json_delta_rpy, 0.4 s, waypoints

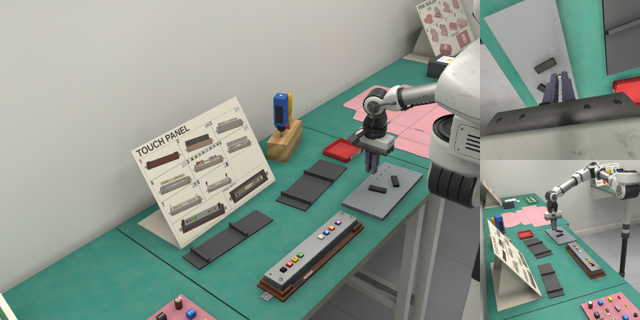R 599 -299 73, 0 0 -100, 100 1 0, 8. Base. Camera -48 893 919, 61 -60 -52, -73 -69 -6

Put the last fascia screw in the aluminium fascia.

{"arm": {"position": {"x": -10.2, "y": 156.8, "z": 13.9}, "rotation": {"roll": 0.2, "pitch": 0.2, "yaw": 0.0}, "grip": 0.05}, "base": {"forward": -0.2, "left": 0.0, "turn_left": 0.0}}
